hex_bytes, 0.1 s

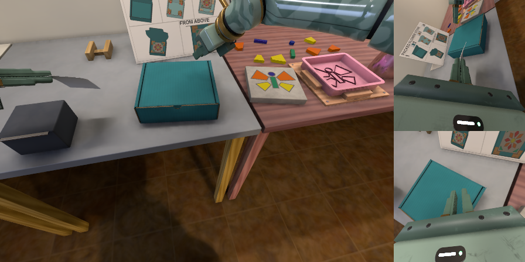R 9 278 505, -49 74 46, 70 1 72, 13. L -312 226 316, 75 37 56, 12 74 -66, 0. Base. Head 0 52. Camera 408, 0 79 61, 100 0 0

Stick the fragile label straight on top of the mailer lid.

807802801800800800E298537CB9127F58107FAFFF800800800800800
